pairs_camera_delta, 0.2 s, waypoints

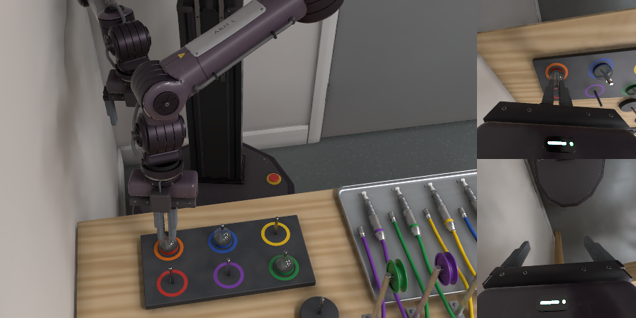R -208 -84 1303, 0 67 74, 100 4 -3, 110. L -128 130 1079, -1 84 54, 100 4 -3, 9. Camera 947, 0 -67 -74

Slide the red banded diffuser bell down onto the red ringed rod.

R: position x=+0 y=+0 z=+0 rotation rx=-0.1 ry=+0.0 rz=+0.0 | L: position x=+0 y=-11 z=-13 rotation rx=-0.1 ry=+0.0 rz=+0.0 grip=-2
